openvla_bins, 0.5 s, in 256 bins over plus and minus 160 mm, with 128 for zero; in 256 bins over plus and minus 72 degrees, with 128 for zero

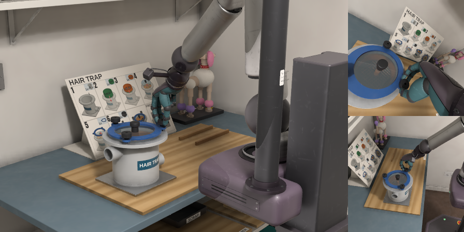R -36 12 1617, -1 96 29, -46 -26 85, 22, tips 15 28 124, 24 65 125, 6 66 124, -10 43 56, -22 41 51. Base. Camera 685, 0 -96 -29

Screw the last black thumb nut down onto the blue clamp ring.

128 128 128 128 203 151 19 128 128 128 128 128 128 128 128 128 128 128 128 128 128 128 128 128 128
